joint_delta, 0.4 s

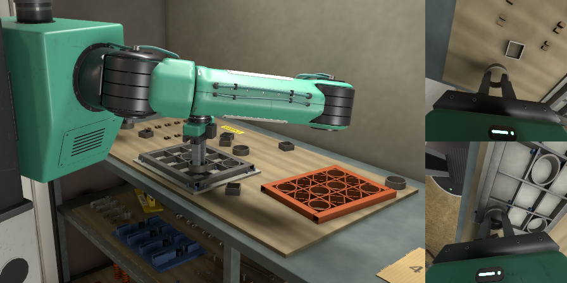R joints 79 47 -92 131 -102 87 -19, 406 -160 929, -1 0 -100, 97 24 -1, 24. L joints 89 51 -101 107 -95 79 56, 558 258 932, 1 0 -100, -2 -100 0, 24. Torso joints 658. Base. Camera -596 -895 1422, 78 54 -33, 57 -82 1

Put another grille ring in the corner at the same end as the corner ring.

R494495496496491496501503 L500500500500500500500504 B500500500
